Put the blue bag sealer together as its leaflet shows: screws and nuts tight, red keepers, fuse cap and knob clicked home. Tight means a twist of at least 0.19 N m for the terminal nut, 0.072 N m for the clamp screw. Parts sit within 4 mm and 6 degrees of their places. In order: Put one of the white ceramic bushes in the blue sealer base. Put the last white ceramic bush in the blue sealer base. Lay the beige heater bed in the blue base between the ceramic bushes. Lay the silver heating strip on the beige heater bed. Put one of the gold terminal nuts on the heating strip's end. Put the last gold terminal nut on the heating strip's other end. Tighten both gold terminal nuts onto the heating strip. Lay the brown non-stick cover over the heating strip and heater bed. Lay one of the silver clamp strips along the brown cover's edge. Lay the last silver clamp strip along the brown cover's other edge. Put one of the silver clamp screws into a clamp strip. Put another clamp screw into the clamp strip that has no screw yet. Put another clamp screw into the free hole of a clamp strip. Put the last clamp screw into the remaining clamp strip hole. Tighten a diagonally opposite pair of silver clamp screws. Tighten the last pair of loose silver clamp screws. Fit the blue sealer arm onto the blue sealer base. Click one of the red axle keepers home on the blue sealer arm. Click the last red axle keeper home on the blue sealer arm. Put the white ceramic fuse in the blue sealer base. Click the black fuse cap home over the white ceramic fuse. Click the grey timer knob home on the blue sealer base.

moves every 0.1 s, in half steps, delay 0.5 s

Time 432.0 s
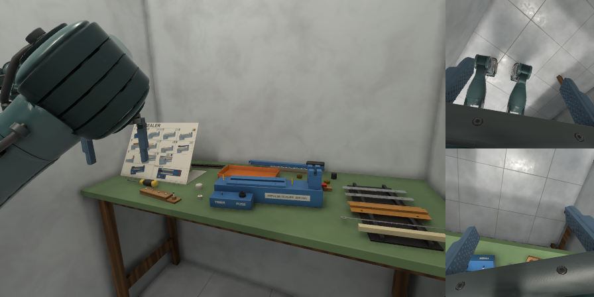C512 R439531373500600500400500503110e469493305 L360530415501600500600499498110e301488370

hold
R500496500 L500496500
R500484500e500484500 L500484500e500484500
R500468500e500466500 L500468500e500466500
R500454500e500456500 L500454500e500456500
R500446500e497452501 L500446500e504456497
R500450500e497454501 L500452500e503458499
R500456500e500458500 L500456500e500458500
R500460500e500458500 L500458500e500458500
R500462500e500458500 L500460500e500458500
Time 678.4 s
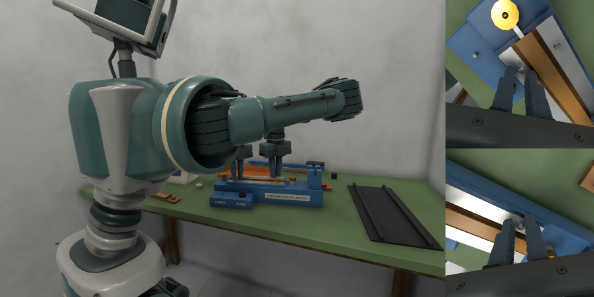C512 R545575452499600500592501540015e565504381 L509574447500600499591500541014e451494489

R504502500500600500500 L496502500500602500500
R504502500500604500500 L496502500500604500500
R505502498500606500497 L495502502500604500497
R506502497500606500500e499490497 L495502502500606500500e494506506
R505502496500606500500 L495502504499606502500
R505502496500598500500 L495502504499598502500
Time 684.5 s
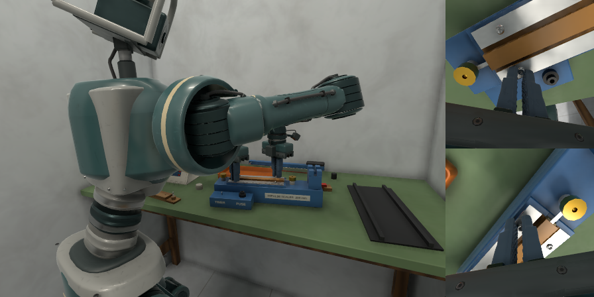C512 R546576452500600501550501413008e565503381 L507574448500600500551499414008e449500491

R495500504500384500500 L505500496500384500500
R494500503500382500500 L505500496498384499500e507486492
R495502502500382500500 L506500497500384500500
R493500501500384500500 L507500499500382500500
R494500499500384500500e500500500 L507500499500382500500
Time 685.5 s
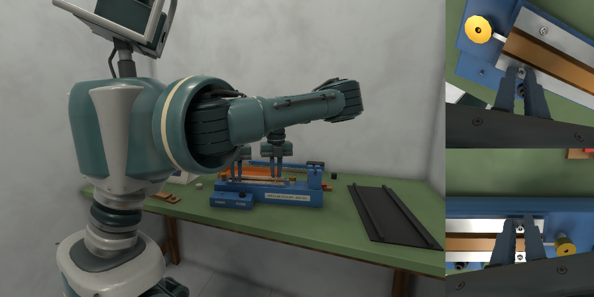C512 R545576452500600501600500506012e565505381 L509574447500600500600500507012e451496489

hold
hold
R502500501500548500494 L496500500500548500494
R504500500500598500500 L494500499500596500500
R506500501500616500500 L494500499500616500500
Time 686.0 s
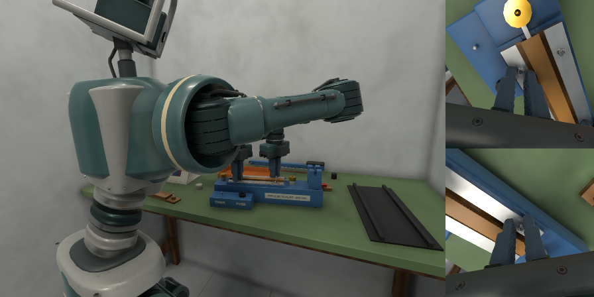C512 R544576452500600501583500555012e565505381 L510574447500600499583500556012e452495488

R505500498500616500500e500490500 L494500499500618500500e495508504
R506500497500616500500 L493500501500618500500
R506500497500618500497 L494500503500616500497
R505500496500618500500 L494500503499616502500
R506500494500610500500 L495500504500608500500
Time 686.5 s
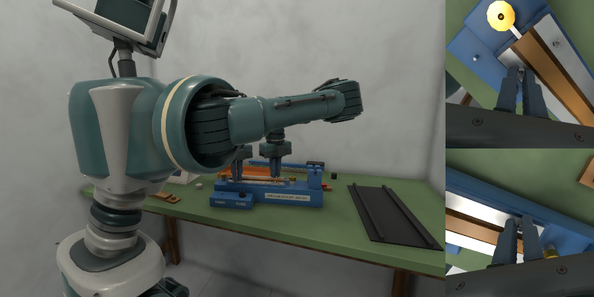C512 R545576453500600501594500534009e565505381 L509574447500600500594500535009e451496489

R503500495500568500500 L496500503500568500500
R502500496500524500500 L497500501500526500500e501496498
hold
hold
R500500500498450499504e498496504 L499500497501450503504
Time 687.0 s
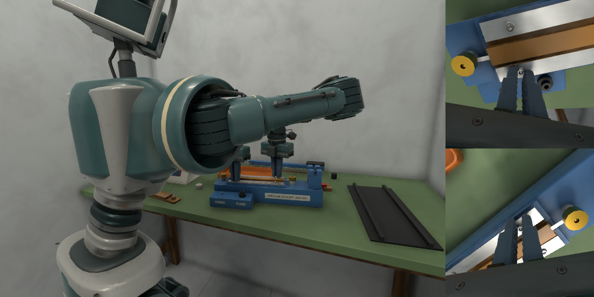C512 R546576452500600501573501432008e565503381 L508574447501600500574499433008e449499491

R498500504498402499500 L502500496501402503500
R494500506500384500500 L505500496500382500500
R494500503500382500500 L506500497500382500500
R495500502500382500500 L506500497500382500500e507486492
R493500501500382500500e499498502 L507500499500382500500
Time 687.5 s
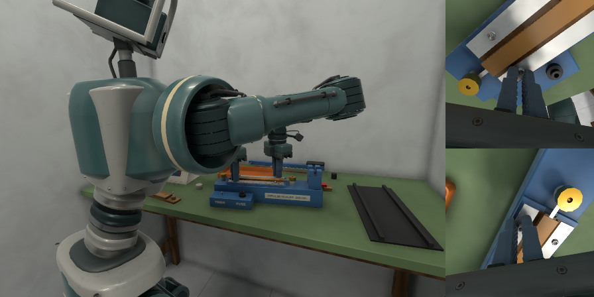C512 R547576452500600501539501408008e565503380 L507574448501600500540499408008e449499491

R493500501500384500500 L506500501500384500500
R494500499500392500500 L506500501500392500500
R496500498500432500500 L504500502500432500500
R500500500500474500500 L502500501500474500500
R500500500
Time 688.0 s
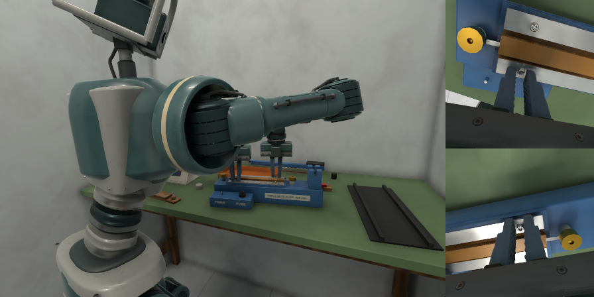C512 R546576452500600500599500484012e565505381 L508574447500600500599500486012e451497490

hold
R500500500500510500494 L498500499500510500494
R504500502500550500500 L496500498500550500500
R505500503500592500500 L495500497500592500500e499504502
R504500500500612500500 L494500499500612500500
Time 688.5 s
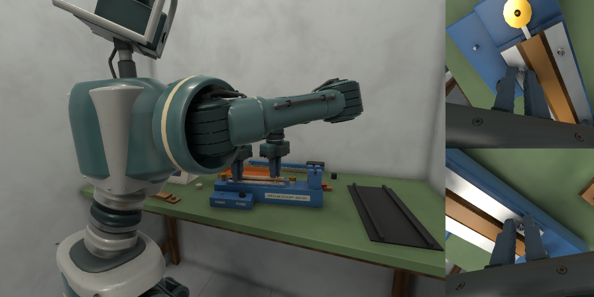C512 R544576452500600500583500555012e565505381 L509574447500600499583500556012e451495489

R505500498500616500500 L493500501500616500497
R505500498500618500497e500488496 L493500501500616500500
R506500497500618500500 L494500503500618500500
R505500496500616500500 L495500504500618500500
R506500494500608500500 L495500504500608500500e495504504
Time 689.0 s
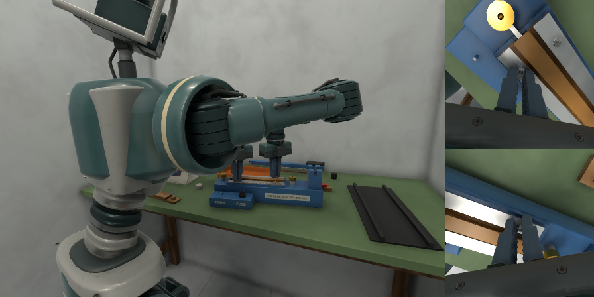C512 R545576453500600500597500523008e565505381 L509574447500600500597500524008e451496489

R503500495500568500500 L496500503500568500500
R502500496498526499500 L499500502499526502500
hold
hold
R500500500500450500504 L501500498500450500504
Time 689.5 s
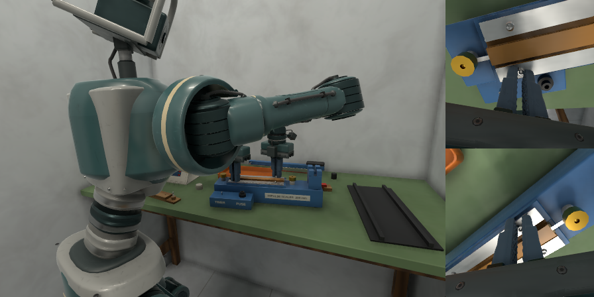C512 R546576452500600501566501425008e565503381 L507575447501600500566500425008e449499491

R498500504500402500500 L503500495500402500500
R495500504500384500500 L505500496502384501500
R494500503500382500500 L506500497502384501500e510486490
R495500502500382500500 L505500498500382500500
R495500502500382500500e499498502 L505498498500382500500
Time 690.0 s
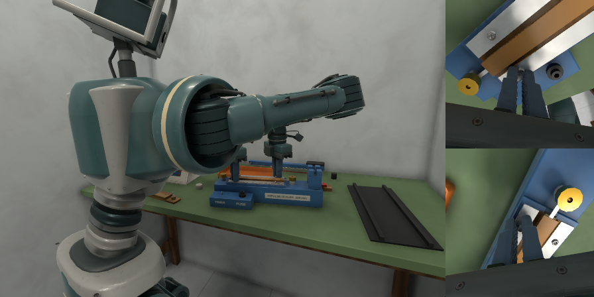C512 R547576452500600501539501408008e565503381 L507574448500600499541499409008e449499491

R493500501500382500500 L506500501500384500500
R494500499500392500500 L506500501501392498500
R496500498500432500500 L504500500501432498500
L500500500500474500500
R500500500500496500500
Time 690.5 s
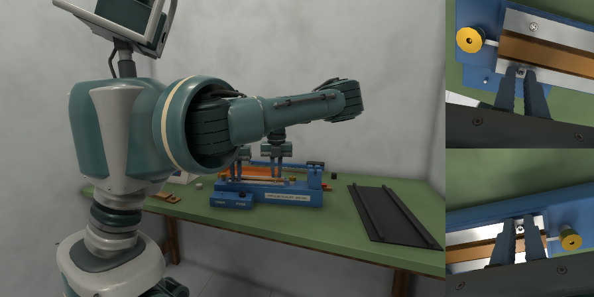C512 R546576452500600501596501473012e565505381 L508575447500600500597500475012e451497490

hold
hold
R502500501500548500494 L498500499500550500494
R505500503500598500500 L496500498500598500500e499506502
R504500500500616500500 L494500499500616500500
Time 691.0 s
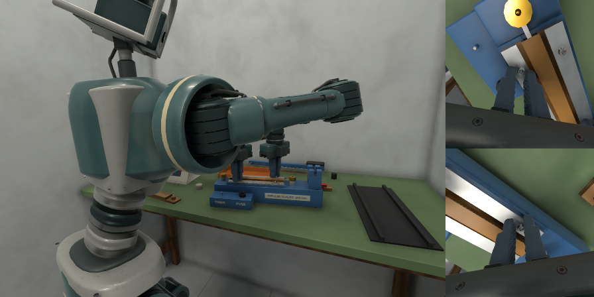C512 R544576452500600500584500555012e565505381 L509574447500600500583500556012e451495489

R505500498500616500500e499492502 L494500499500616500500
R505500498500616500497 L495500502500616500500
R506500497500618500500 L495500502500618500497
R505500496500618500500 L495500504499616502500
R506500494500608500500 L495500504499608502500
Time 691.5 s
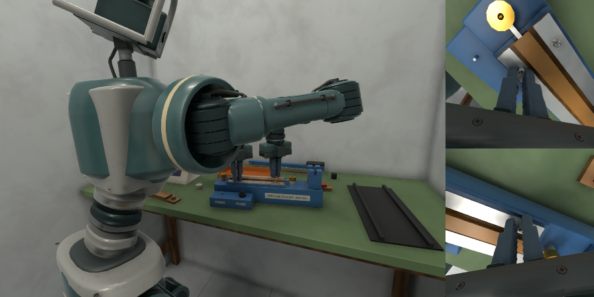C512 R545576453500600500597500523008e565505381 L509575447500600500597500524008e451496489

R503500495500568500500 L496500503500568500500
R502500496498526499500 L499500502500526500500
R501500498
hold
R501500498500490500504e498494504 L500500500500490500504
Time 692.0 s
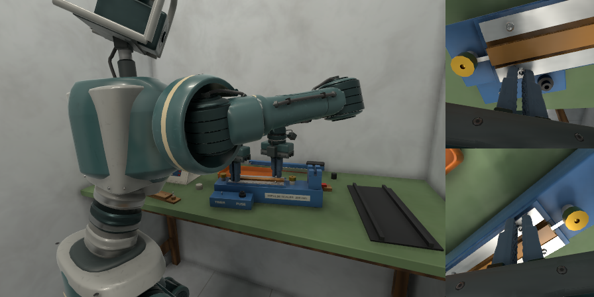C512 R546576452500600501565501424008e565504381 L507575447500600500567500425008e449499491

R500500500500450500500e499496502 L501500498500450500500e503488495
R498500504500406500500 L503500495500408500500
R495500504500386500500 L505500496500388500500
R494500506500384500500 L506498497500384500500
R494500503500384500500 L505500498500384500500
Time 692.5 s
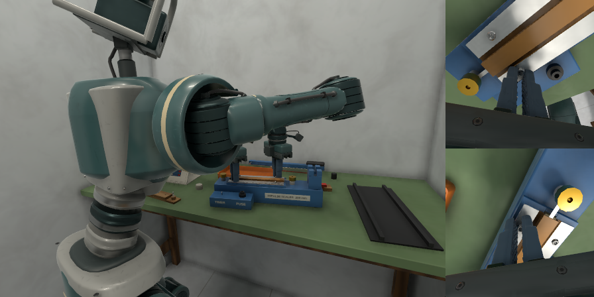C512 R547576452500600501539501408008e565503380 L507575448500600500541500409008e449500491

R493500501500382500500e499498502 L505500498500382500500e507486492
R494500499500382500500 L506500501500382500500
R494498499500392500500 L506500501500392500500
R496500498500432500500 L504500502500432500500
R498500499500474500500 L502500501500474500500
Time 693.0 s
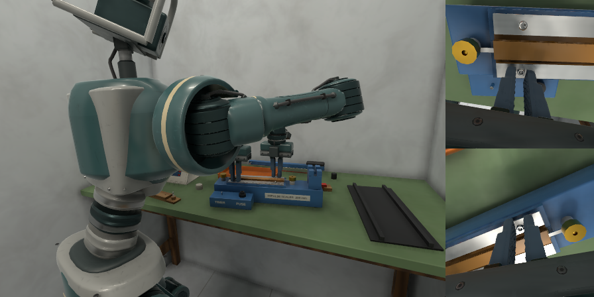C512 R546576452500600501593501463012e565504381 L508574447500600500593500464012e450498490

hold
hold
R504500502500550500494 L496500498500550500494
R505500503500598500500 L495500497500598500500
R506500501500616500500 L494500499500616500500e494506506
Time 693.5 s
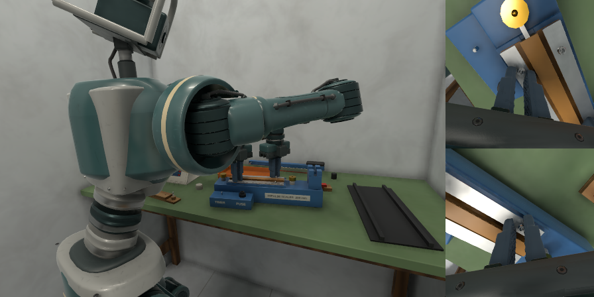C512 R544576452500600500584500554012e565505381 L509575447500600499584500555012e451495489

R505500498500616500500 L493500501500616500500
R505500498500618500500e500488496 L495500502500618500497
R506500497500618500497 L494500503500618500500
R505500496500616500500 L495500504500616500500
R505500496500608500500 L495500504500608500500
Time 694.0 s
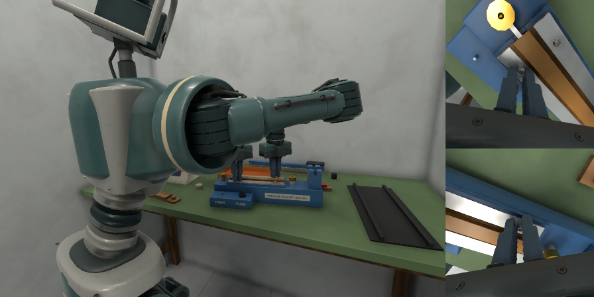C512 R545576452500600500594500533009e565505381 L509575447500600500594500535008e451497489

R503500495500570500500 L498500504500568500500
L499500502500526500500
L500500500
hold
R501500498498492499504 L500500500500490500504
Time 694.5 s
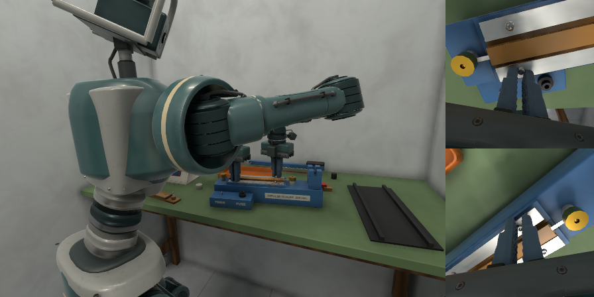C512 R546576452500600501566501425008e565503381 L507575447500600500567500425008e449499491

R500500500498450499500 L501500498500450500500e506488494
R497500505500406500500 L503500495500408500500
R495500504500386500500 L505500496500388500500
R494502503500384500500 L506500497500384500500
R494500503500384500500e499500502 L505500498500382500500
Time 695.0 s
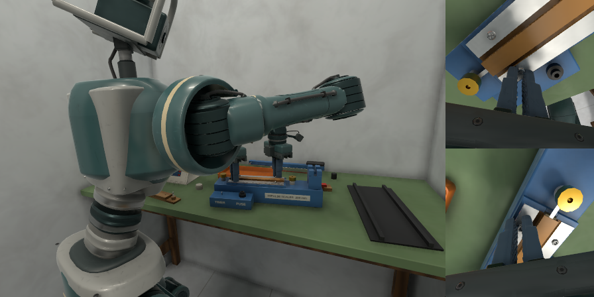C512 R547576452500600501539501408008e565503380 L507575448501600500541499409008e449500492

R495500502500384500500 L505500498500382500500e507486492
R494500499500382500500 L506500501500384500500
R494500499500390500500 L506500501500392500500
R496500498500432500500 L504500500500432500500
R498500499500476500500 L502500501500474500500
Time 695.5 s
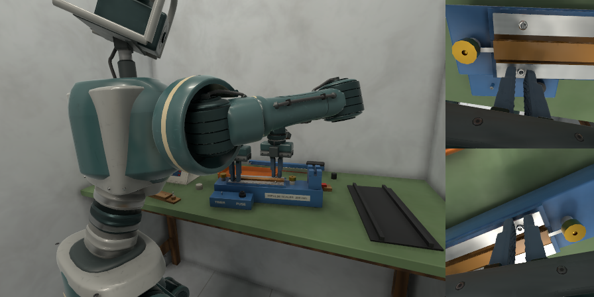C512 R546576452500600500593500463012e565505381 L508575447501600500593499464012e450498490

R500500500500496500500
hold
R502500501500508500494 L500500500500510500494
R504500502500548500500 L496500498500550500500
R504500502500592500500 L494500499500592500500e495504504
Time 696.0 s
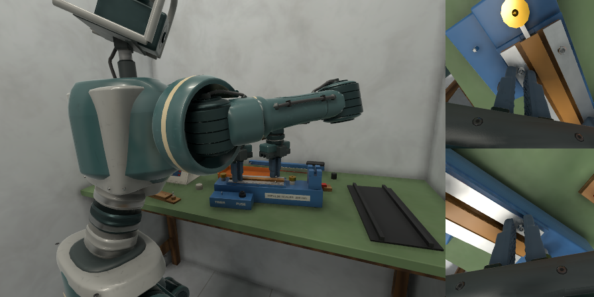C512 R544576452500600500584500554012e565505381 L509575447500600500584500555012e452496489

R504500500500614500500 L494500499500612500500
R505500498500618500497e499492502 L493500501500616500500
R505500498500616500500 L495500502500616500497
R506500497500616500500 L494500503499616502500
R505500496500616500500 L495500504499618502500
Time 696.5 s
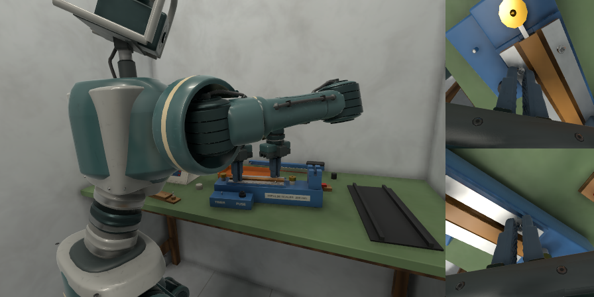C512 R545576452500600500591500542008e565505381 L509575447500600500590500543008e451496489

R505500496500610500500e500488496 L495500504500610500500
R503500495500570500500 L498500504500568500500
L499500502500524500500
R501500498 L500500500500504500500
R501500498498500499500
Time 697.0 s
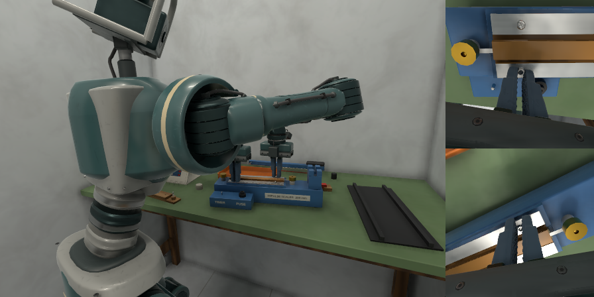C512 R546576452500600501580501441008e565504381 L508575447500600500581500442008e450499491

hold
hold
R499500502500450500504 L501500498500452500504e506490494
R498500504500402500500 L503500495500404500500
R496500503500384500500 L505500496502384501500
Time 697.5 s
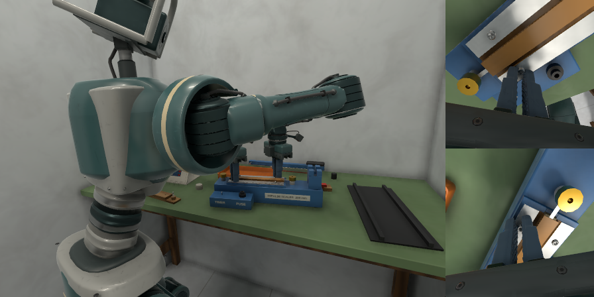C512 R547576452500600501540501408008e565502380 L507575448500600499541499409008e449500492

R494500503500384500500 L506498497500382500500
R494500503500382500500 L505498498500382500500
R495500502500382500500 L507500499500384500500e507486492
R494500499500384500500 L506502501500384500500
R494500499500392500500e499498502 L505500503500390500500
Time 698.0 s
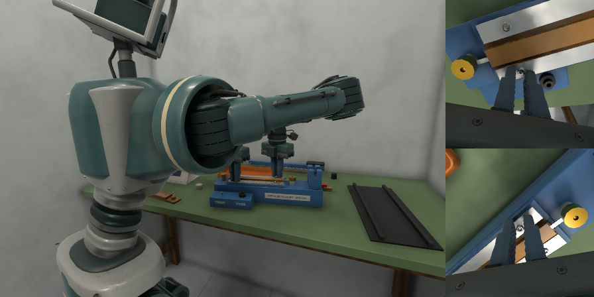C512 R546576452500600501576501435012e565503381 L507575447500600500577500436012e449499491

R496500500500432500500 L504500502500432500500
R498500499500474500500 L502500501500476500500
hold
hold
R504500502500550500494 L496500498500548500494
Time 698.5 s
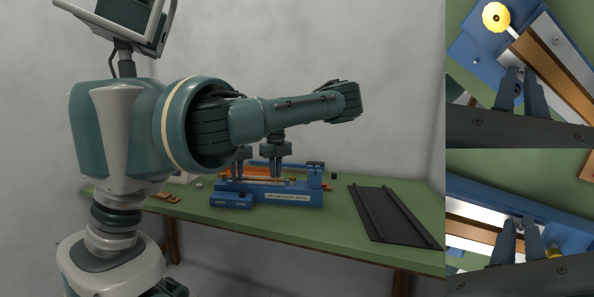C512 R545576452499600500593500537012e565505381 L509575447500600500592500538012e451496489

R505500503500598500500 L495500497500596500500
R506500501500616500500 L494500499500616500500
R504500500500616500500 L494500499500618500500e495504504
R505500498500616500500 L493500501500618500497
R506500497500616500497e500486496 L494500503500616500500
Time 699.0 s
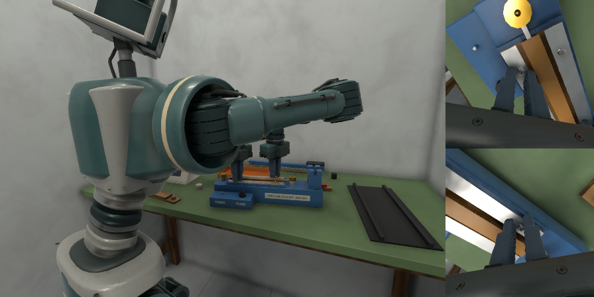C512 R544576452499600500586500552012e565505381 L509575447500600499585500553012e451495489

R506500497500618500500 L494500503500616500500
R505500496498610499500 L495500504500608500500
R504500497498568499500 L496500503499568502500
R503500499501524498500 L497500501499526502500
R503500499501504498500
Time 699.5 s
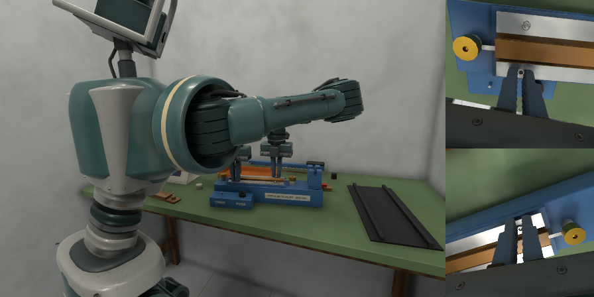C512 R546576452499600501586501450008e565505381 L508575447500600500587500451008e450498490

hold
R503500499498492499504 L498500499500490500504
R500500500500450500500 L501500498500450500500
R498500504500406500500 L502500496499406502500e506488494
R495500504500386500500 L505500496499386502500
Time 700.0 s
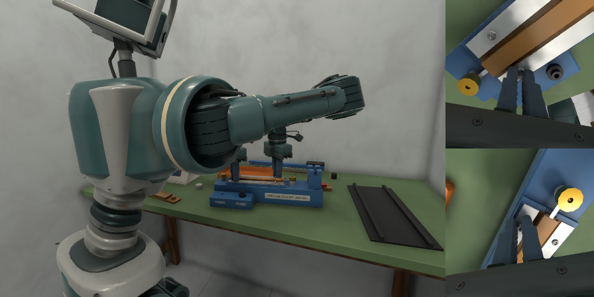C512 R547576452500600501539501408008e565503381 L507575448501600500540500409008e449500491

R495500504500384500500 L506500497500384500500
R495502502500384500500 L506500497500384500500
R493500501500382500500e499498502 L507500499500382500500
R491500500500382500500 L506500501500382500500
R494500499500390500500 L506500501500390500500e508484490
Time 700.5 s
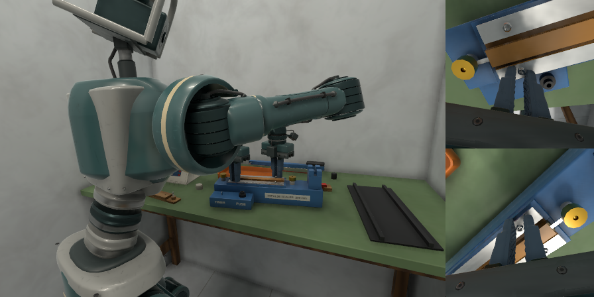C512 R546576452500600501576501435012e565503381 L507575447500600499577500436012e449499491

R496500498500432500500 L504500500500432500500
R500500500500476500500 L502498501500476500500
hold
hold
R502500501500548500494 L496500498500550500494
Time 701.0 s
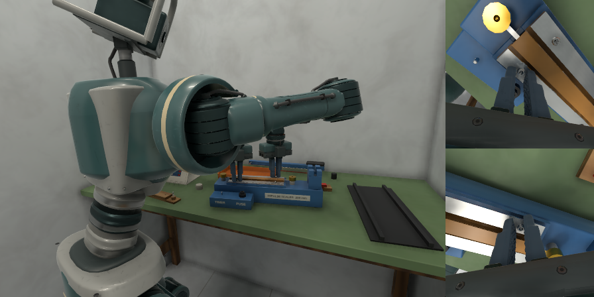C512 R545576452500600500593500537012e565504382 L509575447500600499592500539012e451497489

R504500502500596500500 L495500497500598500500
R504500500500616500500 L494502499500616500500
R505500498500618500500 L493502501500616500500
R505500498500618500497e500488496 L493502501500616500497
R506500497500616500500 L494502503500616500500e495506504
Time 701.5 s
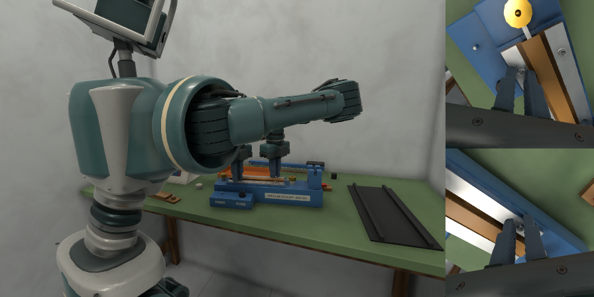C512 R545576452500600500586500552011e565505382 L509574447501600499585500553010e451495489

R505500496500616500500 L495502504500618500500
R505500496500610500500 L495502504500610500500
R502500496500568500500 L496502503500568500500
R501500498498524499500
R501500498498504499500 L500502500499504502500
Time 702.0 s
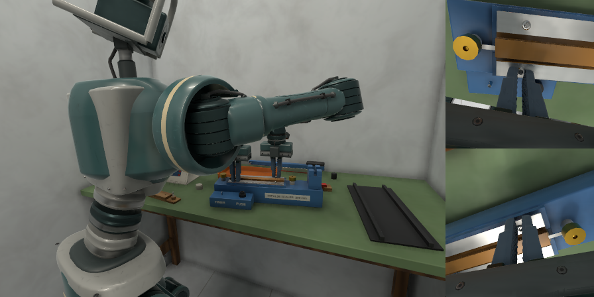C512 R546576452500600501586501449008e565504381 L508575447500600500587499451008e450499490

hold
hold
R499500502500452500504 L501502498502450501504
R498500504500402500500 L503502495502402501500e509488491
R495500504500382500500 L505500496500384500500
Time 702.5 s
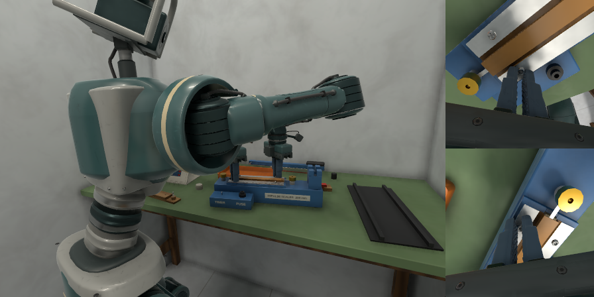C512 R547576452500600500540500408008e565503381 L507575448501600500541499409008e449500492

R494500503500382500500 L505500498500382500500
R494502503500384500500 L507500499500382500500
R493500501500384500500e499498502 L508498498500382500500
R494500499500382500500 L507500499500384500500e503484495
R494500499500390500500 L505500503500392500500
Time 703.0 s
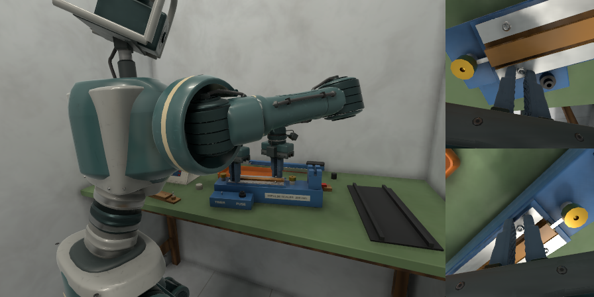C512 R547576452500600500569500427012e565503381 L507575447500600500569500428012e450499491

R496500498500432500500 L504500502501432498500
R500500500500476500500 L500500500501474498500
L500500500500496500500
L500500500
R500500500500508500494 L500500500500508500494
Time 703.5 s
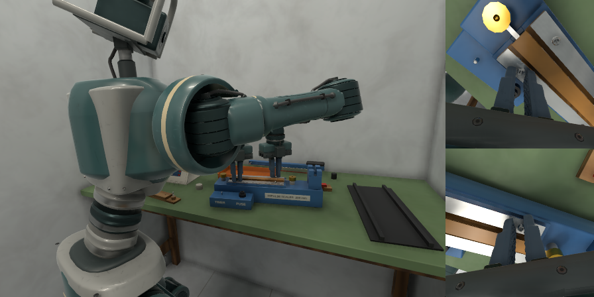C512 R545576452500600500593500537012e565504382 L509575447500600499592500538012e451496489

R502500501500548500500 L496500498500548500500
R504500502500592500500 L495500497500592500500
R506500501500614500500 L494500499500614500500
R507500499500616500500 L493500501500618500500
R506500497500616500500e499492497 L493500501500618500497e494508506
